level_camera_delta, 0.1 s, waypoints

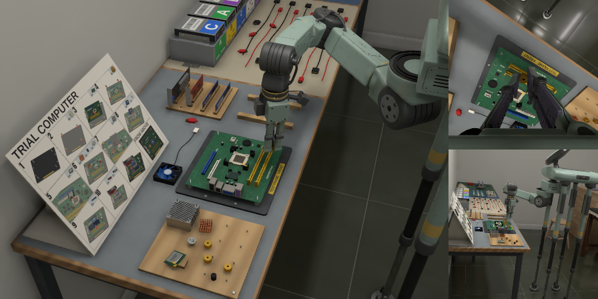R 115 853 1013, 0 100 0, 18 0 -98, 15. Base. Camera 936, 0 65 76, 100 1 0

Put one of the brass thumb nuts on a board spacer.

R525516553501444499485 B500500500
